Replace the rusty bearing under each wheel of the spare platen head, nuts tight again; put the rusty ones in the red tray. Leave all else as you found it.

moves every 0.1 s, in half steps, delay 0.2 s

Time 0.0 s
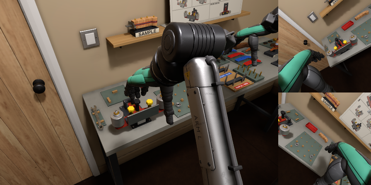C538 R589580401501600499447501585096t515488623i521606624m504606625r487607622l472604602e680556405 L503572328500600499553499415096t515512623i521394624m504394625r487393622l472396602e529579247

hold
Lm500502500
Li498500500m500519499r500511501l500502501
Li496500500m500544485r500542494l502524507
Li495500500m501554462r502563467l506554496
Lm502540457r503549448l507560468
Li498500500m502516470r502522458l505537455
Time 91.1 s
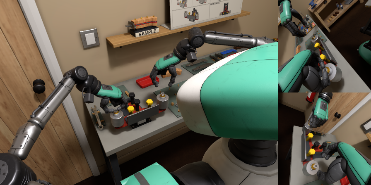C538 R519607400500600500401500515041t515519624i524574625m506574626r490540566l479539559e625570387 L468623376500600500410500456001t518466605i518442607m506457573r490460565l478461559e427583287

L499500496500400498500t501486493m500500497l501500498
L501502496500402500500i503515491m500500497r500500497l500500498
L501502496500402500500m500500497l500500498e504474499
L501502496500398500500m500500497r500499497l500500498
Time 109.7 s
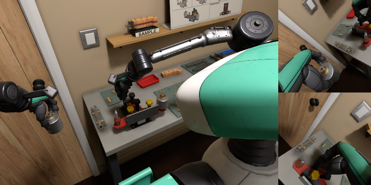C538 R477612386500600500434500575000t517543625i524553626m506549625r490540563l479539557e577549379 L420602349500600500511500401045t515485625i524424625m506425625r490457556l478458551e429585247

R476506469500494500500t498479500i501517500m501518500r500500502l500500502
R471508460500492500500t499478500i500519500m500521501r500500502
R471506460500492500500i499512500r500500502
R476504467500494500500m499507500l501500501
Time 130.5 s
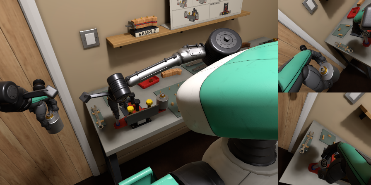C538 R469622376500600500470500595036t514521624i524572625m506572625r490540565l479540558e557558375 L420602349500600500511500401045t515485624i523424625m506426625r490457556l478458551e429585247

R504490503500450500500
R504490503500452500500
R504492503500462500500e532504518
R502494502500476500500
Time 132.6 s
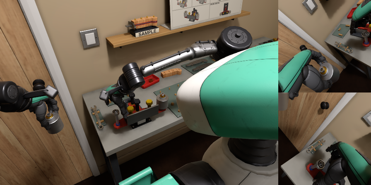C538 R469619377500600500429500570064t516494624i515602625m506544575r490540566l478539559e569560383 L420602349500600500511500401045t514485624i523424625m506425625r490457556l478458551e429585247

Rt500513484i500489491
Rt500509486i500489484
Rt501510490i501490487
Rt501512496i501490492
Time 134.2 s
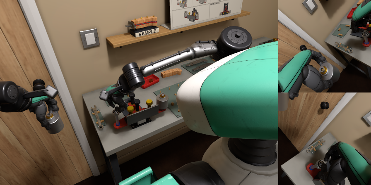C538 R469619377500600500429500570000t518536604i519555605m506543572r490540564l479539558e569560383 L420602349500600500511500401045t515485624i523424625m506426625r490457556l478458551e429585247

hold
hold
R502508498
R500516498
R500518498
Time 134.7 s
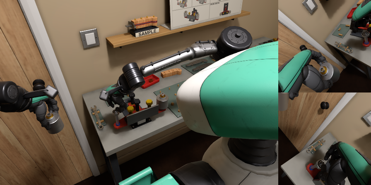C538 R469619377500600500429500570005t518532607i518561607m506543574r490540566l479539560e569560383 L420602349500600500511500401045t515485624i523424625m506426625r490457556l478458551e429585247

R500516498
R500516498
R502516500
R502520500
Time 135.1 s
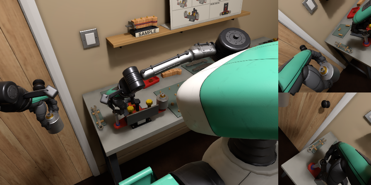C538 R469623376500600500429500571005t518532606i518561607m506543574r490540566l479539560e568561384 L420602349500600500511500401045t515485624i523424625m506426625r490457556l478458551e429585247

R500526500t500500501
R500530502i499501502
R502532502i499502503
R502536502t500498503
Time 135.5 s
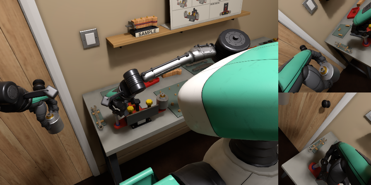C538 R469624376499600501429499570004t518533605i519560606m506543574r490540566l479539560e568562384 L420602348500600500511500401045t515485624i523424625m506426625r490457556l478458551e429585247

R504540503i498503504
R504542503498500498500t500497504
R504544503i498504505e496508501
R502544502t500496505
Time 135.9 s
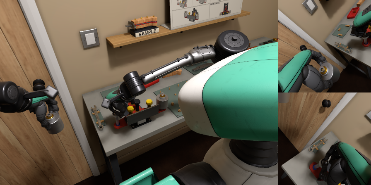C538 R469626376499600501429499570003t517534604i518560606m506543574r490540566l479539560e567563384 L420602348500600500511500401045t515485624i523424625m506426625r490457556l478458551e429585247

R502542502
R504544503i498505505
R504544503t501495505
R502546500i498506505
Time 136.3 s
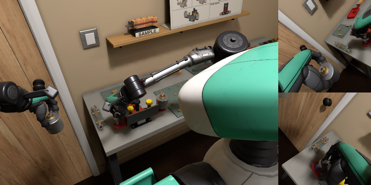C538 R469629376498600500429499570002t517534605i518560606m506543574r490540566l479539560e567564384 L420602348500600500511500401045t515485624i523424625m506426625r490457556l478458551e429585247

R502550500t500494505
R502552500t499494505i498507505m500500503
R502546500
R502544500t499493506i498507506
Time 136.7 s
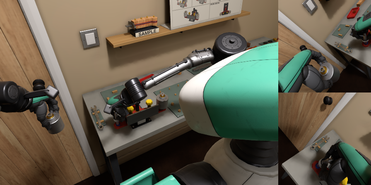C538 R469633376498600500429499570003t518534605i518560607m506543573r490540566l479539560e567565385 L420602348500600500511500401045t515485624i523424625m506426625r490457556l478458551e429585247

R502544500t499493505i498507505
R502544500i498507505
R502542498
R502536498t499493505
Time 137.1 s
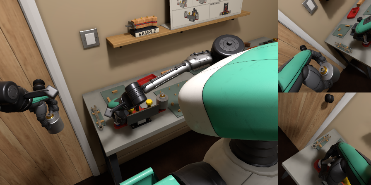C538 R469637376498600500429499570004t518533606i518561608m506544575r490540566l479539560e566568385 L420602348500600500511500401045t515485624i523424625m506426625r490457556l478458551e429585247

hold
Rt498493505
Rm499500501
R502528498i498507504
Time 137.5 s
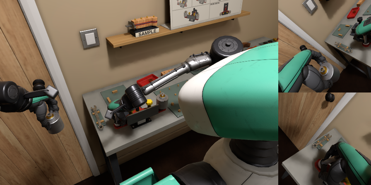C538 R469638376498600500429499570005t518533607i518561608m506544575r490540566l479539560e566568385 L420602348500600500511500401045t515485624i523424625m506426625r490457556l478458551e429585247

R502516498t498492504
R502500498t498489504i497510504
R502486500t498483503i497516502m500499499e504486497
R502470500t499484502i497515501e503482494
R502444498t500497498i500501497e505476493
R503428496t501506497i501494497m501500499e509470491
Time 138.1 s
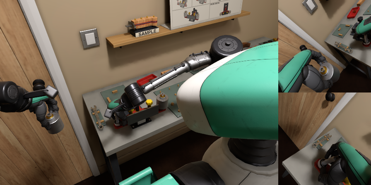C538 R469637377500600500429500570020t516523610i516571611m505544576r490540566l479539560e566567385 L420602349500600500511500401045t515485624i523424625m506426625r490457556l478458551e429585247

R502422498t501508497i501493498e512466489 L506498501
R502424502t500500498i500501499 L511498506
R505432509500496500500 L522500513
R510444515500488500500 L534500519
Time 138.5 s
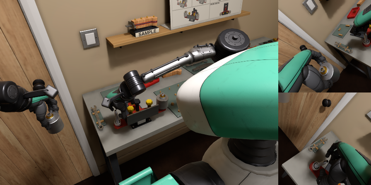C538 R469621376500600500429500570019t517523607i517571608m506543574r490540566l479539560e569559383 L420602349500600500511500401045t515485624i523424625m506426625r490457556l478458551e429585247

R525468538500474500500 L547500526
R538488560500460500500 L558500532
R548500577500450500500 L570500538
R553504586500444500500e578544533 L575500542500502500500
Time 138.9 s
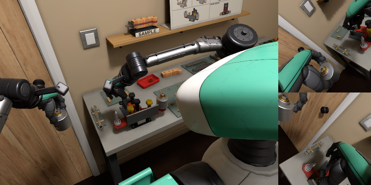C538 R472611380500600500422500563024t516520607i516574608m506543574r490540566l479539560e574559385 L427602352500600500511500401045t515485624i523424625m506426625r490457556l478458551e428583249

R555506586502442500500e571552528 L575500542
R552504582502444500500e552554521 L573500540
R540506562500456498500e526542514 L573502540
R525500540500470500500e513522506 L573498540e503464553
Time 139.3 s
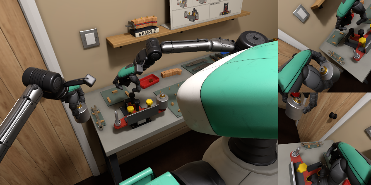C538 R484612400500600500403500523024t516520606i516574608m506543574r490540566l479539560e593572393 L444603362500600500510500400045t515485624i523424625m506426625r490457556l478458551e427576260

R512502518 L570500538500502498500e505466551
R503498504502496500500 L562498533e506470545
L551502527e507478541
R500498498 L539500521
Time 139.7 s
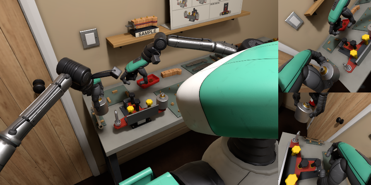C538 R488612407499600499400499505024t516520606i516574608m506543574r490540566l479539560e595575394 L457603370500600500509500400045t515485624i523424625m506426625r490457556l478458551e428571268

L528506514
L519512509
L510514503
L502510500
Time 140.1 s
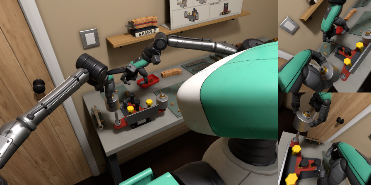C538 R489613407500600500400500505024t516520606i516574608m506543574r490540566l479539560e595575394 L467605375500600500509500400045t515485624i523424625m506426625r490457556l478458551e429567276

L500504500i498522495
hold
hold
hold
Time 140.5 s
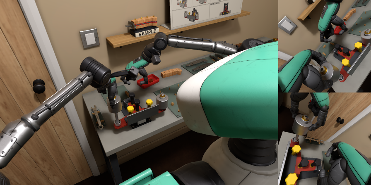C538 R489613407500600500400500505024t516520606i516574608m506543574r490540566l479539560e595575394 L468607375500600500509500400045t515485624i524424626m506425625r490457556l478458551e429568276

L498504498
L498510498
L498522500
L500530500
